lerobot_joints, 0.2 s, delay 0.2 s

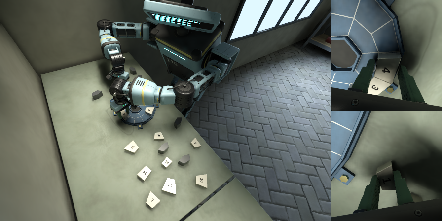R joints 118 51 -97 121 -94 84 -133, 433 -213 27, 1 0 -100, 40 -92 0, 25. L joints 117 4 -94 65 91 -85 -30, 575 -11 37, 0 -1 -100, 100 -3 0, 42. Torso joints 392. Base. Camera 859 489 768, -51 -37 -78, -66 75 8
{"right_j1.pos": 118.5, "right_j2.pos": 50.7, "right_j3.pos": -97.4, "right_j4.pos": 121.0, "right_j5.pos": -93.8, "right_j6.pos": 83.6, "right_j7.pos": -132.9, "right_grip.pos": 23, "left_j1.pos": 117.2, "left_j2.pos": 4.0, "left_j3.pos": -93.9, "left_j4.pos": 65.1, "left_j5.pos": 91.4, "left_j6.pos": -85.4, "left_j7.pos": -30.4, "left_grip.pos": 38, "t1.pos": 391.6, "forward.pos": 0.0, "left.pos": 0.0, "turn_left.pos": 0.0}

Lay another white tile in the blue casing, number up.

{"right_j1.pos": 121.8, "right_j2.pos": 49.8, "right_j3.pos": -94.3, "right_j4.pos": 120.7, "right_j5.pos": -89.0, "right_j6.pos": 87.3, "right_j7.pos": -131.6, "right_grip.pos": 0, "left_j1.pos": 119.8, "left_j2.pos": 5.9, "left_j3.pos": -91.9, "left_j4.pos": 66.9, "left_j5.pos": 92.7, "left_j6.pos": -88.5, "left_j7.pos": -30.5, "left_grip.pos": 54, "t1.pos": 391.6, "forward.pos": -0.2, "left.pos": -0.2, "turn_left.pos": 0.0}
